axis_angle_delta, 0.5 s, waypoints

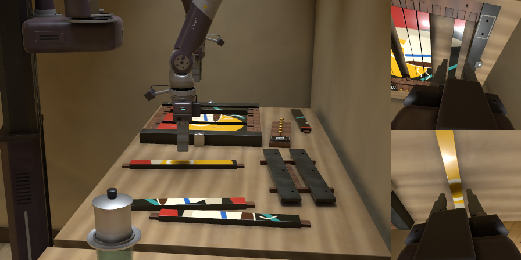R 282 -248 66, 0 0 -100, -25 -97 -1, 51. L 454 291 152, 0 0 -100, 36 93 0, 41. Base. Camera 8 -1497 456, 23 94 -26, 97 -24 0

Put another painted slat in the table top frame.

right position: 0.1 0.1 -4.6; rotation: -0.84 0.55 -0.01 0.6; gripper: 4.2
left position: 0.0 0.0 0.0
base: 0.0 0.0 0.0
